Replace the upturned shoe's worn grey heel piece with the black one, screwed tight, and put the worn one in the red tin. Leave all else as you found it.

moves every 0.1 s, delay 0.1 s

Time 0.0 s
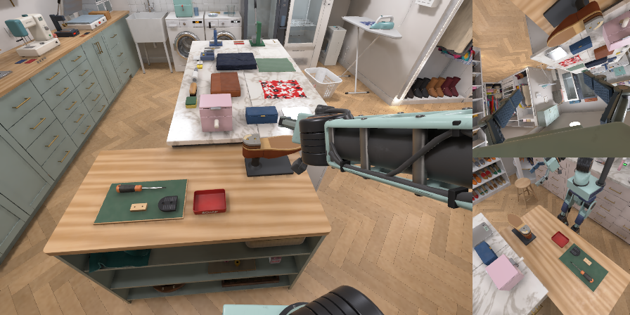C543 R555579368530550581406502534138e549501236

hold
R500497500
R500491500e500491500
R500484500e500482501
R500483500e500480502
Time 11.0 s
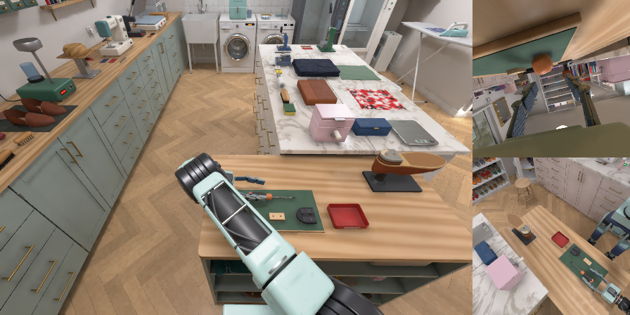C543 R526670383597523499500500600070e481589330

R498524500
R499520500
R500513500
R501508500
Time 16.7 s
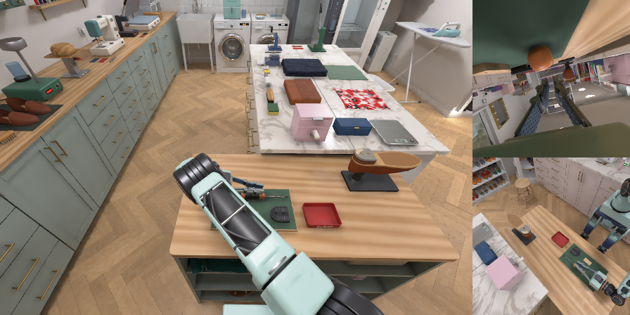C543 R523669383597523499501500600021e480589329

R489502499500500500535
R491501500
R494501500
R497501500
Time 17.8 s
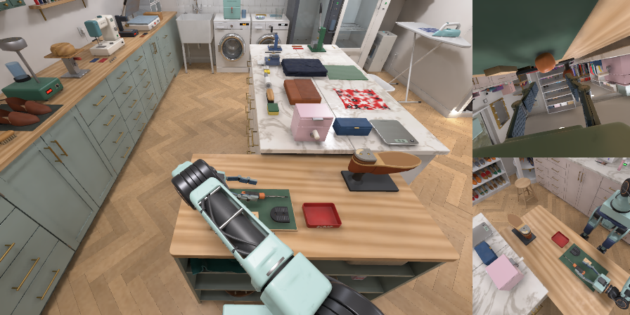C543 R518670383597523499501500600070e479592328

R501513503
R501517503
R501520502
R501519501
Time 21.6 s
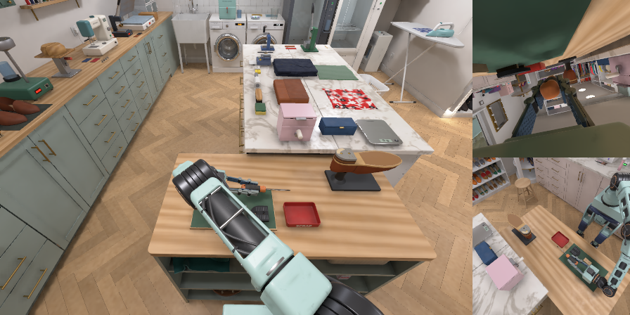C543 R518669384597523500500500600032e478592329

B499464501
B499463500
B498462500
B498462501
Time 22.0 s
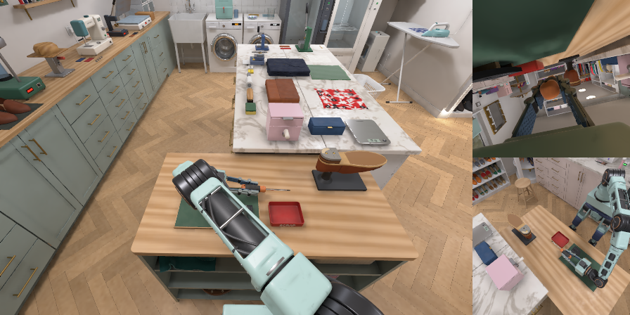C543 R518669384597523500500500600032e478592328

B499462501
B499463500
B499463500
B499464501
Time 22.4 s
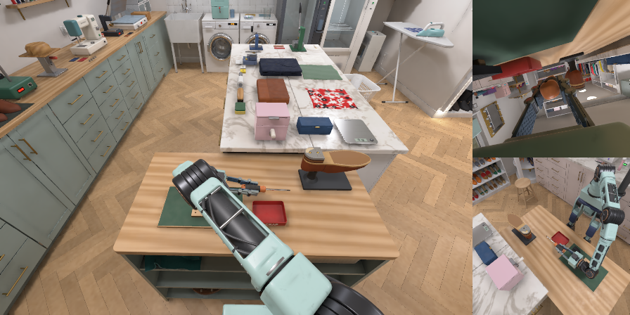C543 R518670384597523500500500600032e477592328

B499465501
B499468500
B499470500
B499472501
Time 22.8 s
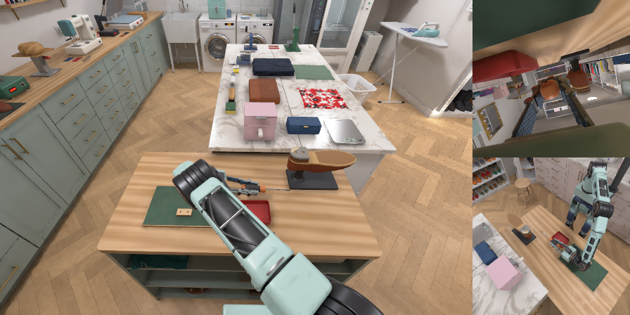C543 R518669384597523500500500600032e478592328

B499475501
B499478500
B500482500
B500485500
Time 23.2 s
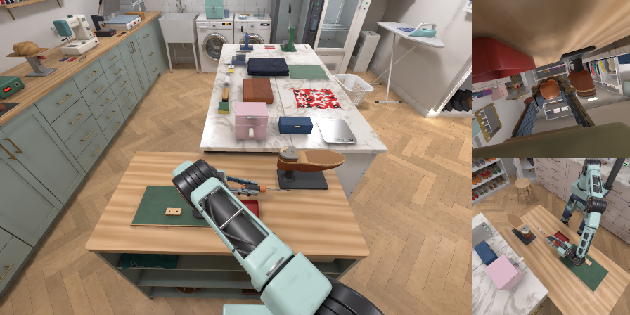C543 R518669384597523500500500600032e478592328

B500488500
B499492500
B499496500
hold
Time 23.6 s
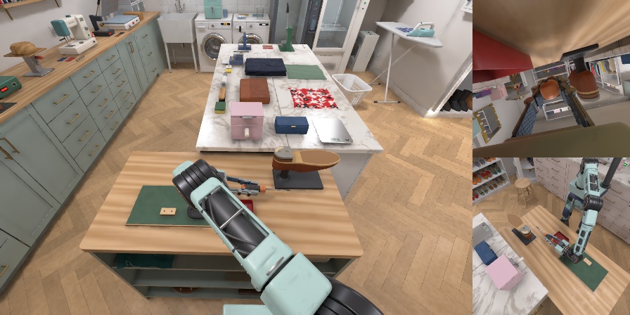C543 R518670384597523500500500600032e479592328

hold
R500495500
R500487500502501500500
R500472503510503503500
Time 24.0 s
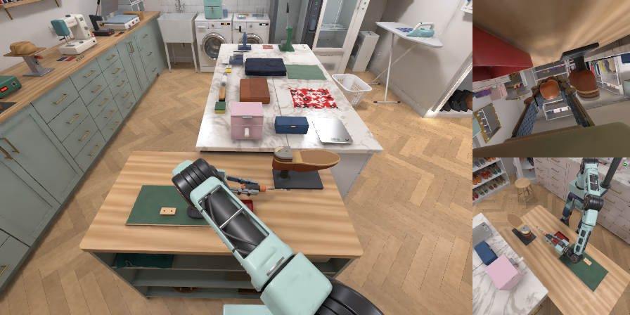C543 R518668384597523500500500600032e479592328

R501458507521506506500
R502451511534511510500
R504454513543516513500
R507456515546520513500
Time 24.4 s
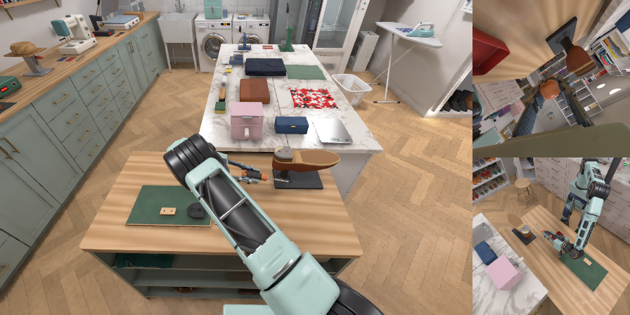C543 R519650388594535499515462591032e480573327

R509457514546522513500
R512456514546525513500
R513457512543527513500
R516459510540530513500
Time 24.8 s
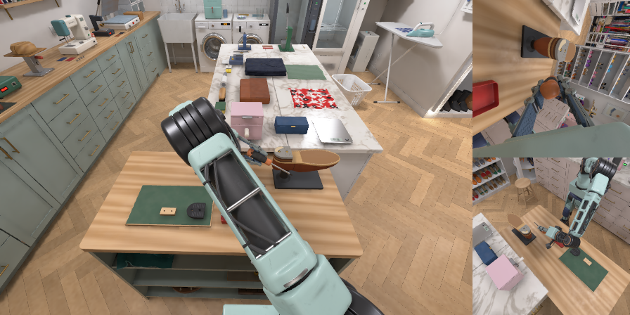C543 R523631394583555499552422536032e485550323

R517461509539532513500
R519464508538534513500
R520465506536537513500
R520469504533538513500
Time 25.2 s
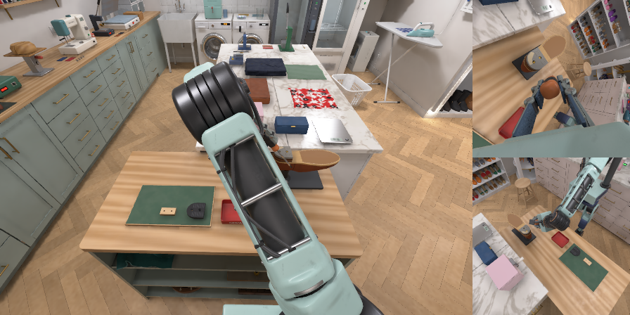C543 R531615398568573498567437461032e494535318

R520472504532541513500
R519477503529542513500
R518479503526543513500
R517481503523545513500
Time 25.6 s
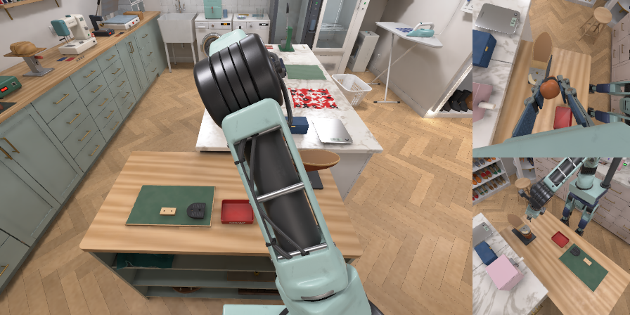C543 R539603400550587498531480407032e503526315

R516484503521546513500
R513488504519547513500
R511490505516548513500
R507492511512548513500
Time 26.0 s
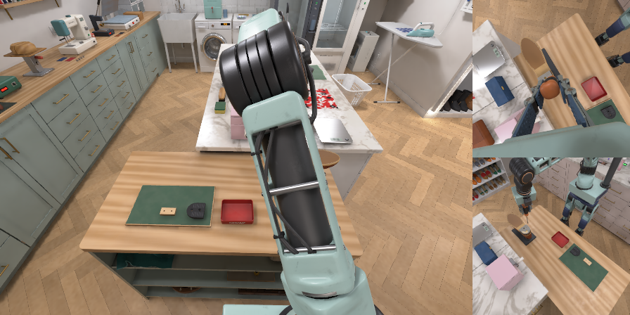C543 R545596402529596498462509408032e511523316

R504496516509544512500
R501505513505527507500
R500511507502512503500
R499510503
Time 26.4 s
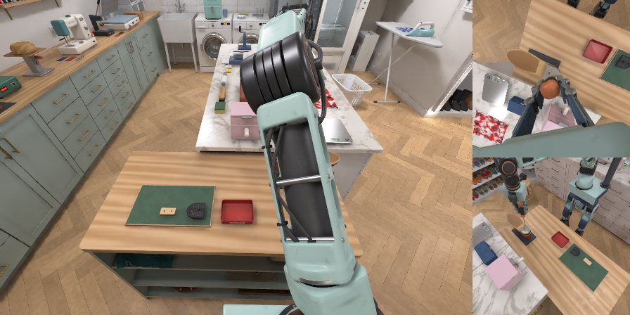C543 R547597407513599497420508441032e517527323

R500506501501500500500
hold
hold
hold
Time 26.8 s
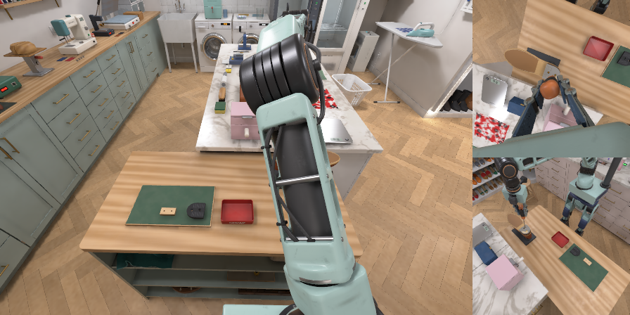C543 R547599407512599498419509442032e517528323

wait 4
R498503500
R496506500
R494510501
R493513501
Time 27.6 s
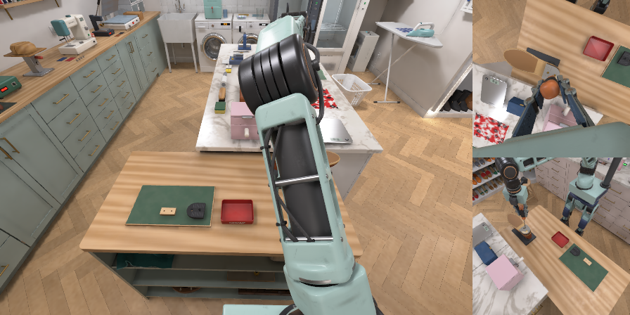C543 R546600407512599498419509442032e517528323

R495512501
R498509500
R499506500
R500505500
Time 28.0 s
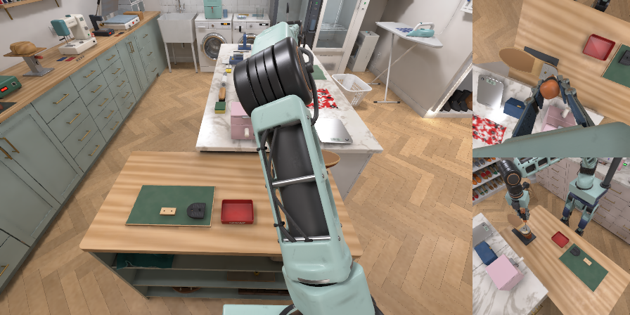C543 R544605408512599498419509442032e515529324

hold
hold
R500505501499493499500
R500505501499486497500
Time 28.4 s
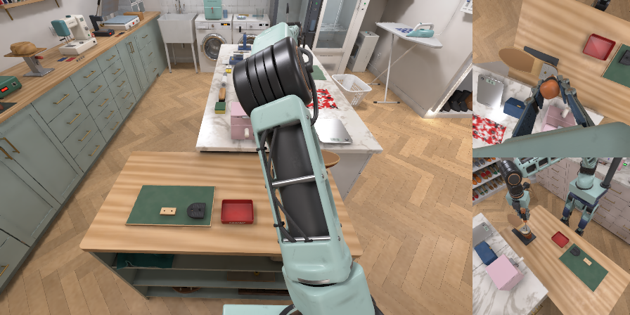C543 R544605408512599498419509442032e515529324

R499505500499481497500
R500505500499478497500
R500505500499477496500
R500506500499477496500
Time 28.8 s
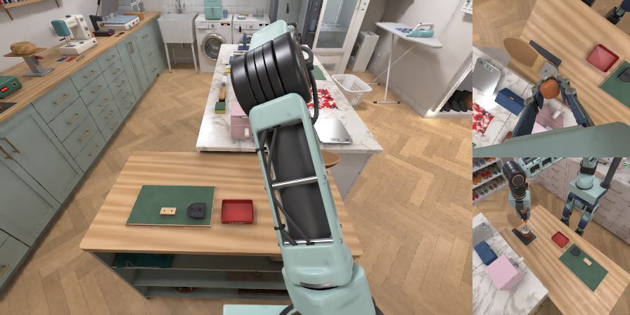C543 R544605408517599502437512423032e514526321

R500506500499477496500
R500505499499477497500e497492490
R500506499499477497500
R500506499499477496500
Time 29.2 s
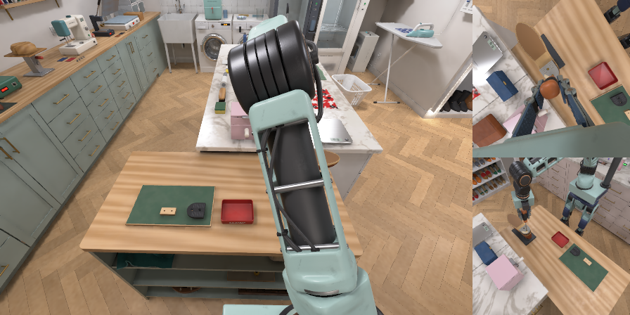C543 R543605407521598508468514406032e513522317

R500506500499477496500
R501505500498476496500
R501505500498477497500
R501506499499477497500
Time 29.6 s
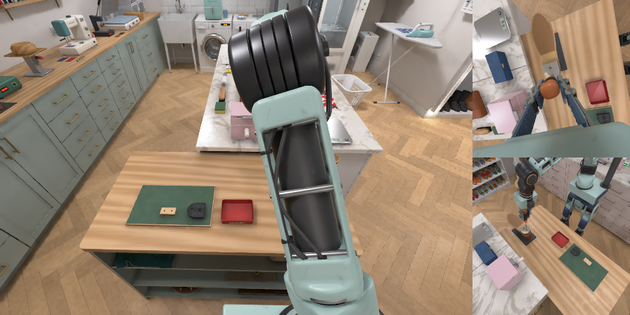C543 R543605407523596515502515401032e514518312

R501506499499477497500
R501506499498477496500
R501506500498477496500
R501506499498477497500
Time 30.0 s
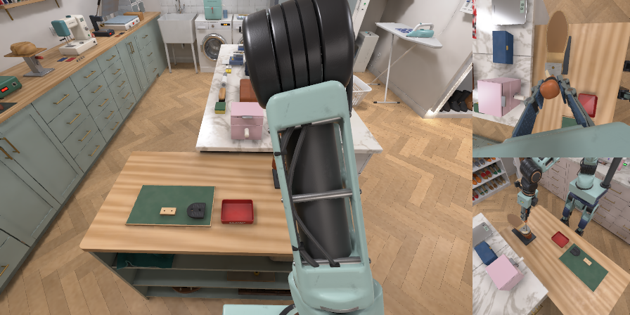C543 R543605406522595522537513408032e517514307

R502506499498477497500
R502506499498475496500
R502506499498464494500
R503506499497453492500
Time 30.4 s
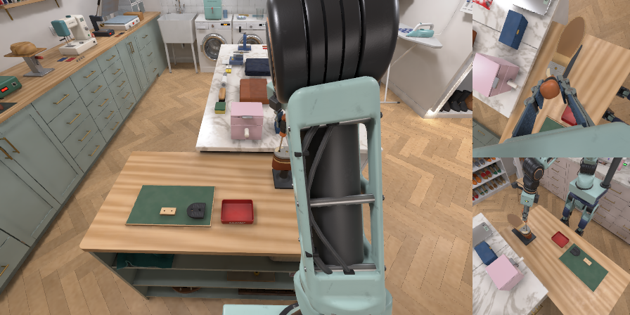C543 R544605406518594529568510427032e522510303

R504506499497453492500
R504505499498461493500
R502505499498477495500
R501505500
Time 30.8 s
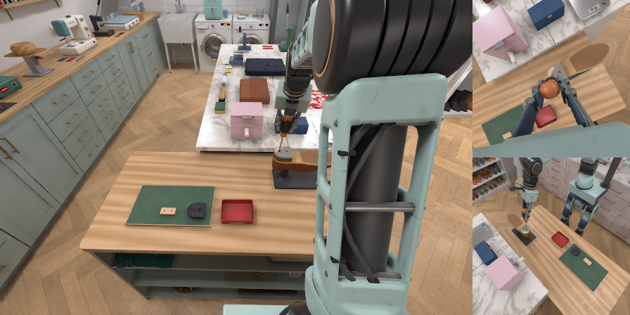C543 R544606405505593536599501483032e531507299

hold
hold
R502505500499487498500
R502505501498472495500
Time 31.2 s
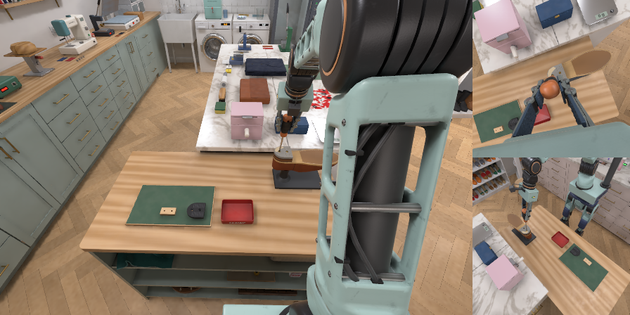C543 R544606405505593536599499490032e532507299

R503505501498463493500
R503505501498457492500
R504505501498453491500
R504505502498451491500
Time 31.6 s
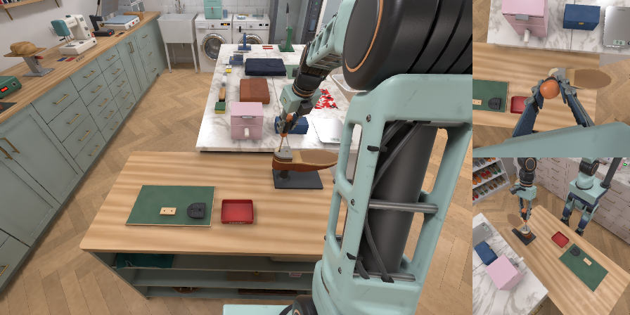C543 R545605405494593535591491541032e540507300

R503505503498449491500
R503505503499450491500
R502505503499449490500
R501505503500449491500
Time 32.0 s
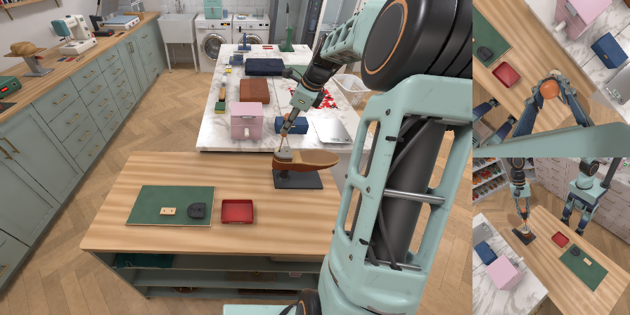C543 R546605406482595524537484592032e548512306

R501505504499449491500
R500505504499450492500
R500505503500456493500e502515518
R499505502500463494500
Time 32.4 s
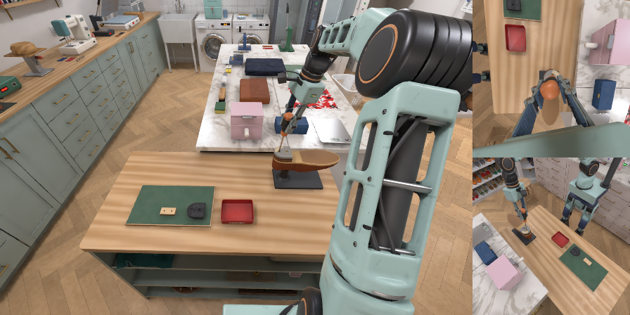C543 R546605407482598508462486591032e553519316

R500505501500479497500
R500505501500492499500
hold
hold
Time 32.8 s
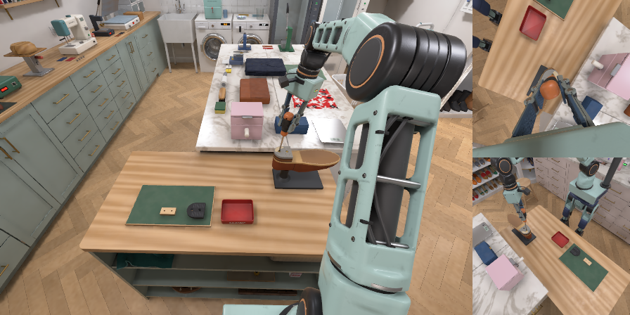C543 R546605408485599503432488572032e553522319

R499498500
R499491500500502500500
R499490499500509502500
R500495498500518503500
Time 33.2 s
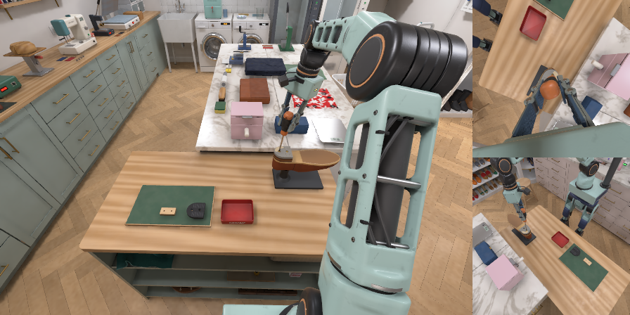C543 R546603407486599503433488573032e552522318

R502500498501533505500
R501501498501546508500
R501500496501552509500
R501500497501554508500
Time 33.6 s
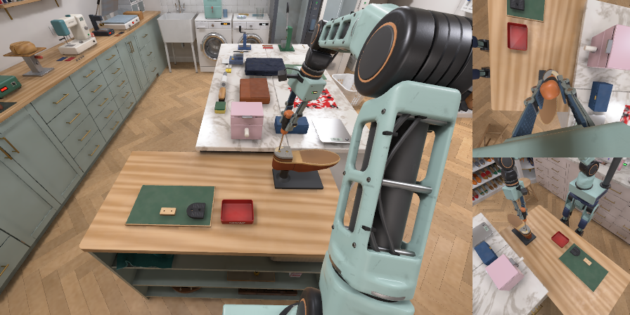C543 R546603407481598511474484595032e552517313

R499500497501554508500
R498500497501553509500
R498500497501554509500
R498500498501553508500
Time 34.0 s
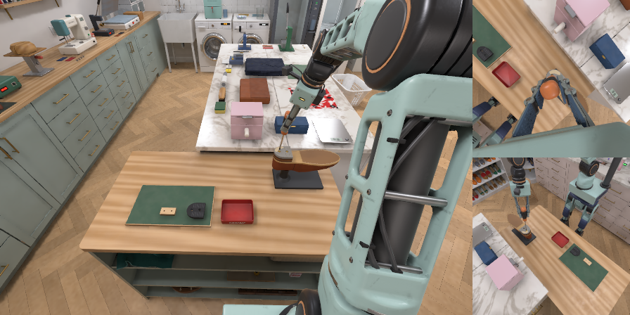C543 R546603405485595528555484582032e546509303

R497500499500551508500
R497500499500551509500
R498500500501549508500
R497501500501549508500
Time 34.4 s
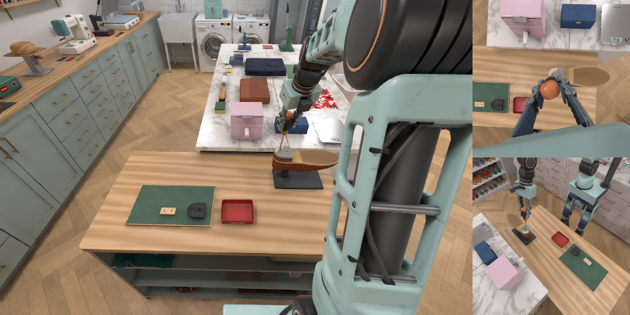C543 R545603405499594535598494519032e537506298

R497501501501550508500
R497500502501551508500
R497500502501553508500e472511515
R498500502501555509500
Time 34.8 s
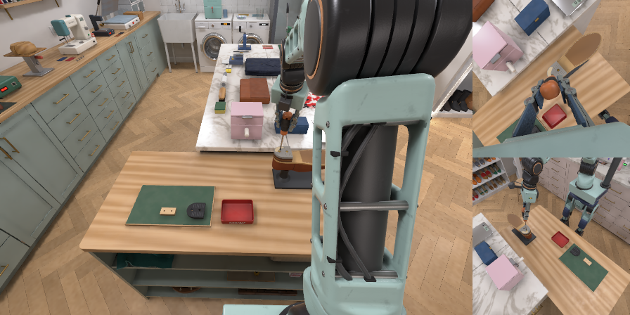C543 R544603405513594531585506447032e527508300

R498500503502554509500
R500500503502554509500
R500500503501555509500
R501500504501555508500
